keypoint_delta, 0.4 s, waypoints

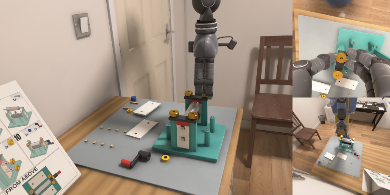R 163 281 700, 0 100 0, -30 0 -95, 23, tips 0 -25 176, 15 21 178, -15 20 178. Camera 429, -3 38 92, 100 8 0

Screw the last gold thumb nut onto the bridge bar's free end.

R499500501471500493529500505t500500499i500499500m500499500
